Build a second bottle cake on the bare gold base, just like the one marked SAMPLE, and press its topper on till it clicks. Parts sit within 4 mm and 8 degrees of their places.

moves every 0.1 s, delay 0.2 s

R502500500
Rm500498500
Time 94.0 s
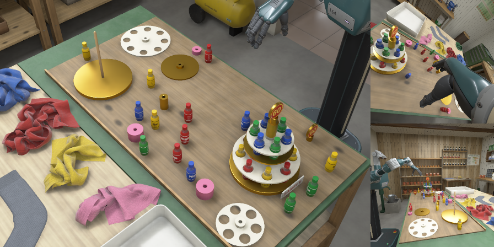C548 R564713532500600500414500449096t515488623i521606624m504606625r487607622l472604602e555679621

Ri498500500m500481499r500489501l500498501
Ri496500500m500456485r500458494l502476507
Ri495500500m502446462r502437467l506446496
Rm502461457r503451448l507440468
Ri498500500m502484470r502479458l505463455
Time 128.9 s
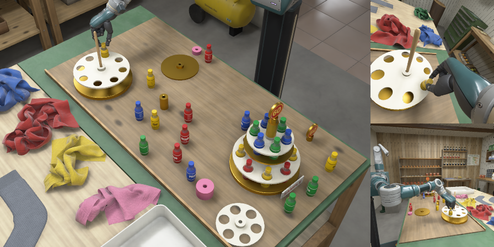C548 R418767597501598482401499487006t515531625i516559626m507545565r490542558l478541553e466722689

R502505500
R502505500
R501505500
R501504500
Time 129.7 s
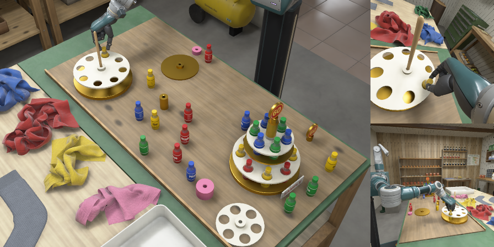C548 R417771597501598482401499487006t515531625i516560626m507545565r490542558l478541553e467723689

Rt500498500i500502500
Rt500497500i500503500
Rt500493499i499508499m500499503r500500502l500499502
Rt500495499i499508499m500498504r500499504l500499504
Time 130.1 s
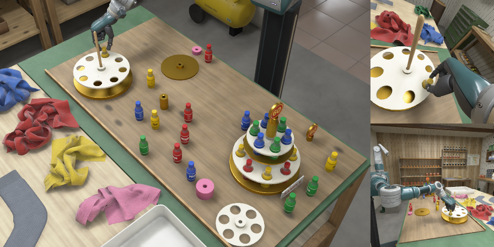C548 R418772597501598482401499487011t515528625i516562626m507545565r490542558l478541553e467723689

Rt500497500m500500503r500499504l500500503
Rm500500502r500499505l500500502
R501498500m500500502r500499503l500500502
R502493500r500500502
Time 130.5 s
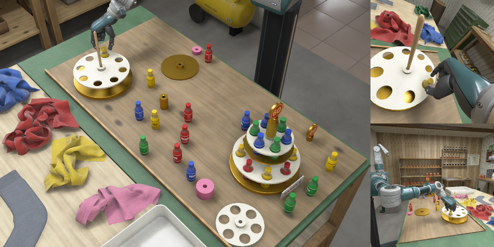C548 R418772597501598482401499487019t515523625i515570625m507544569r490540563l478541557e467723689

R505488498m499500502r500500501l501499502
R513482493500499500500m499500502
R523480486500497500500m500500502r500500501
R534487479500494500500m500500502
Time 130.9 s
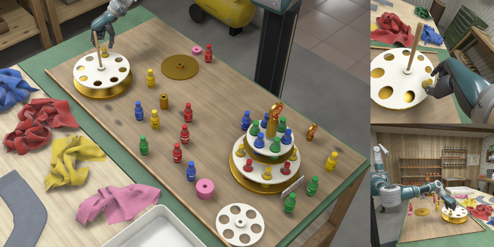C548 R420768596501598482401499487019t515523625i515571625m506543571r490540566l479540559e466723689

R542495474500491500500m500500502e497500490
R546498472501489500500e496499486
R546497472501489500500
R547494472500489500500
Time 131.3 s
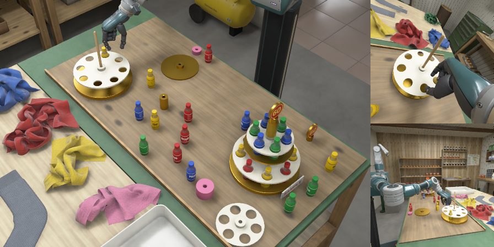C548 R436764586503598483403499475019t515523625i515571625m506543573r490540566l479539559e465722684

R546493472500489499500
R545494473500490499500
R541500475500491500500
R531509481500493500500
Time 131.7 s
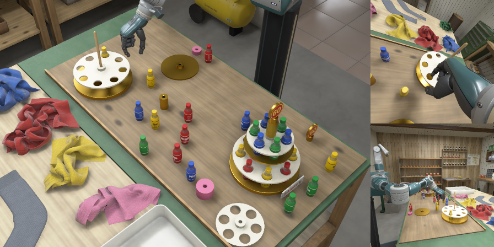C548 R452762576506598484407499462019t515523625i515571625m506543574r490540566l479539559e464723677

R521516488500496499500
R510515494500498499500
R505511498500499500500
hold
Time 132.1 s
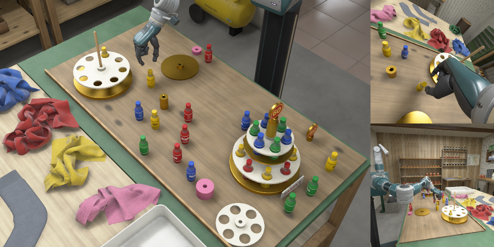C548 R464767569508598484411500454019t515523625i515571625m506543574r490540566l479539559e463726669

R501501500
hold
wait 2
R502503500
R502506500
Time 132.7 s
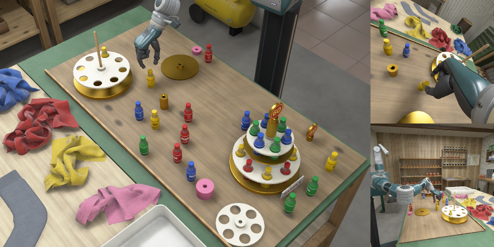C548 R464769569508598484411500454019t515523625i515571625m506543574r490540566l479539559e463727669

R502510500
R501512500t500504500i500498500
R501512500t500506500i500495500
R501510500t500506500
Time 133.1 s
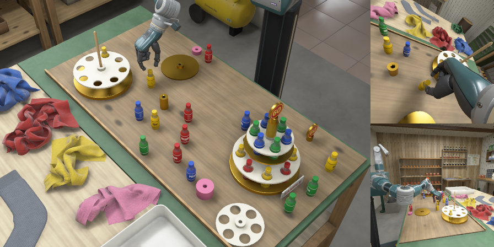C548 R464772569508598484411500454019t515523625i515571625m506543574r490540566l479539559e464728669

R502508500t500506500i500495500
R501505500t500505500i500495500
R501502500t500505500i501495500
Rt500505500i501495500
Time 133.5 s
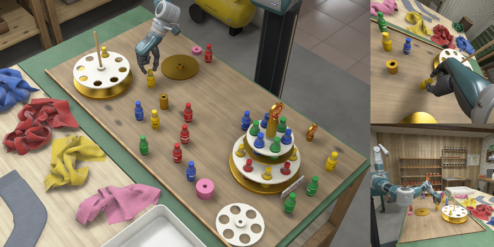C548 R464776569508598484411500454007t515532625i515565625m506543574r490540566l479539559e464730669

Rt500502499i500498499
Rt500506498i500495498m500500499r500500499l500500499
Rt500507497i500494498m500500497r500500497l500500497
hold
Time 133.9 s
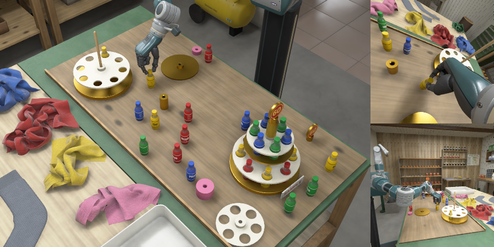C548 R464776569508598484411500454005t515533625i515563625m506543574r490540566l479539559e464730669

R501498501m500500497r500500497l501500498
R500493501i501493498m500500497r500500497l501501498
R497486502m500500497r500500497l500501498
R487477504
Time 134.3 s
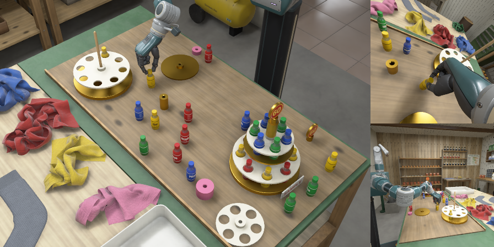C548 R464776569508598484411500454004t515534624i515563625m506543570r490540563l479540556e464730669

R477469507m500500497r500501498l500501498
R469461509
R466459510
R465465511i501494499m500501499r499501499
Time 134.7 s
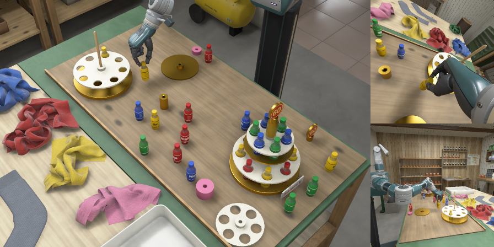C548 R455764571508598484411500454004t515534624i515562625m506543566r490541559l479541553e463724673

R465475510
R471492508
R479507506
R490514504
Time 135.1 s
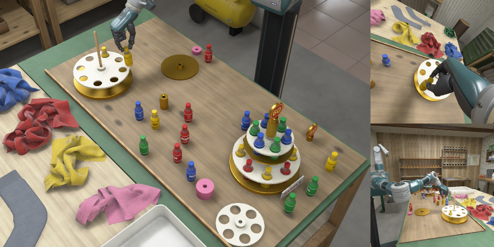C548 R440754575508598484411500454005t515534624i515562626m507544565r490541559l479541553e463721676

R497512502
R501506501
R502502500
hold
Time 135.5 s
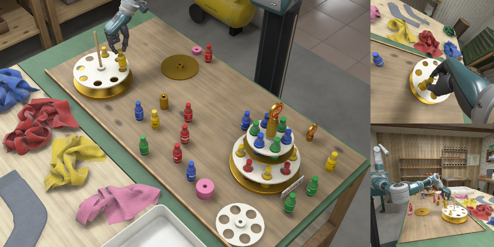C548 R437758576508598484411500454005t515534624i515562626m507544565r490541559l479541553e464722677

hold
hold
hold
hold
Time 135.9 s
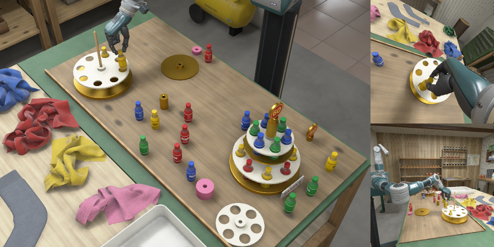C548 R437759576508598484411500454005t515534624i515562626m507544565r490541559l479541553e464722677

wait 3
R501499499500500501500
R501499499499500502500
R501499499499500503500t501506499i501493498
R501500500
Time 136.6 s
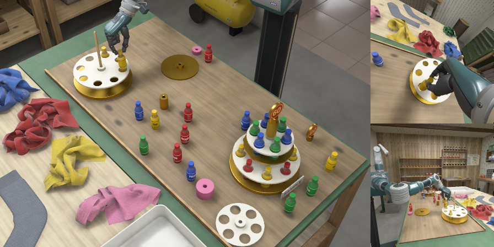C548 R437759575507598484411498454005t515534624i515562626m507544565r490541559l479541553e464722677

R501502500
R501503500
R502504500
R502504500
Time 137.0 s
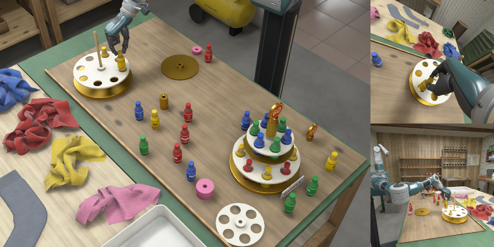C548 R437760575505599484411497454005t516534624i516562625m507544565r490541559l479541553e464723678

R502504500
R501505501
R502505501499500501500
R502505501
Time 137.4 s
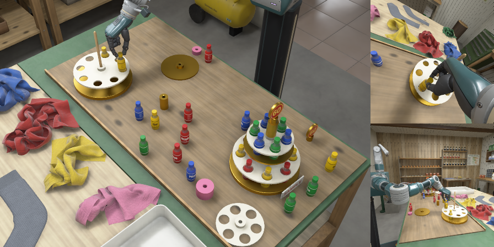C548 R437762575505598483411497454005t516534624i516562625m507544565r490541559l479541553e464723678

R502505500
R502505500500500501500
R502505500
R502505501499500501500
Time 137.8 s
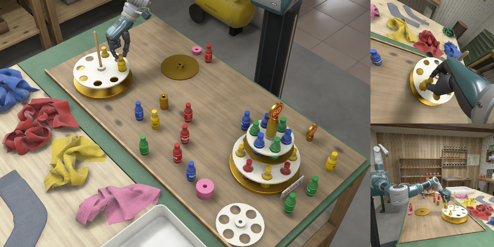C548 R437764575504598483411495454005t516534624i516562625m507544565r490541559l479541553e464724678

R502505501499500501500
R502505501500500502500
R502505500
R502504500
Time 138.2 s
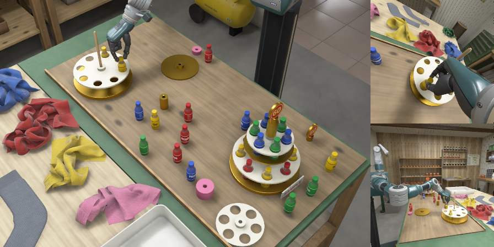C548 R437767576503598482411494454005t516534624i516562625m507544565r490541559l479541553e464725679

R502504500
R502505500
R502505500
R501505500
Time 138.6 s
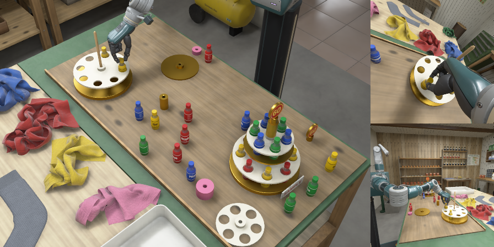C548 R438769576502598482411493454005t516534624i516562625m507544565r490541559l479541553e464726679

R501505500
R501504500t500503499i500497499
R501502501t501500500i500499500
Rt500499500i500501500
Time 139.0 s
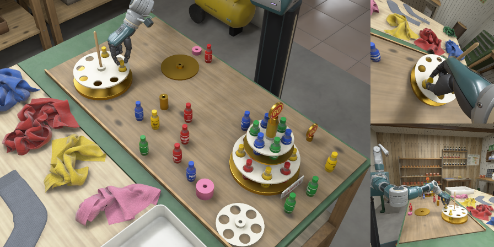C548 R437772576502598482411493454005t516533625i515562625m507544565r490541559l479541553e465727679

R502500500t500498500i500502500
Rt500498500i500502500
Rt500497500i500503500
Rt500492500i500507500m500499503r500500502l500499502
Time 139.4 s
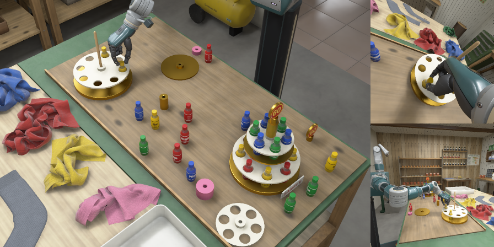C548 R438772576502598482411493454008t516531625i515564626m507544565r490541559l479541553e465727679

Ri500505500m500498504r500498503l500499504
Rt499495500m500499504r501498504
Rm500500506r500498503
R502498499r500500502l500500502
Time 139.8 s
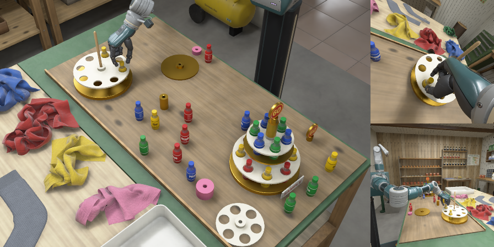C548 R438772576502598482411493454018t516524625i515570626m507543569r490540562l478540556e465727679

R504495496m500500502r500500502
R507493490m500501501e498497491
R512492479501500499500r500501502e497499479
R518493468l501499501e496500467
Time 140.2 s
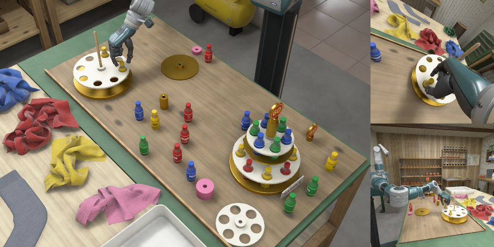C548 R439771574502598482411493454019t515523625i515570626m507543573r490539564l478540558e464726677

R523496459503500500500
R525498454504500501500
R527500452504500501500
R527499453504500502500
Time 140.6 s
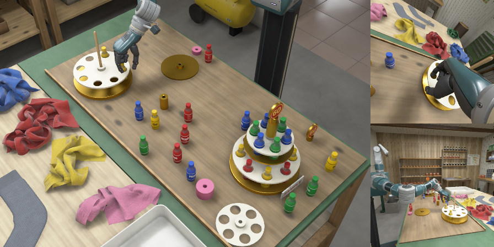C548 R446769561503599485411495454019t515523625i515570626m507544574r490540566l479539559e463726666

R526494454504500502500
R526488454504500501500
R526484454504500501500
R526485454505500501500
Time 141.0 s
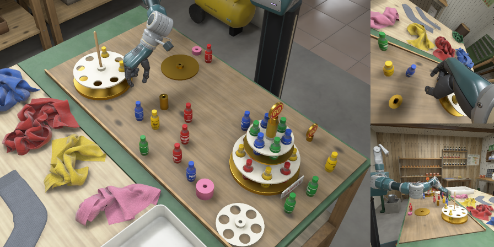C548 R456768541501600491411497454019t515523625i515570626m507544574r490540566l479539559e466727643

R525490456504500501500
R523496460503500501500
R518506470502501501500
R512512480
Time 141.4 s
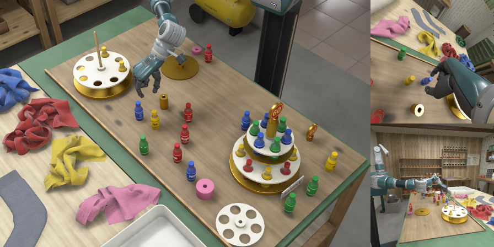C548 R468763520500600498411499454019t515523625i515570626m507544574r490540566l479539559e478722616

R506514490501500500500
R503509497
R501504500
hold
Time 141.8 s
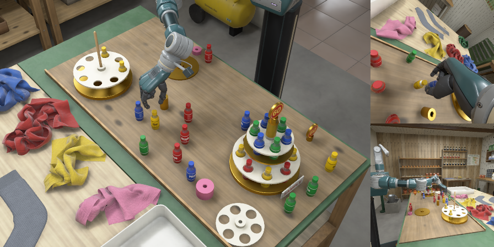C548 R471768515500600500411500454019t515523625i515570626m507544574r490540566l479539559e483723610

hold
R502500500
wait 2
R501502500
R502506500
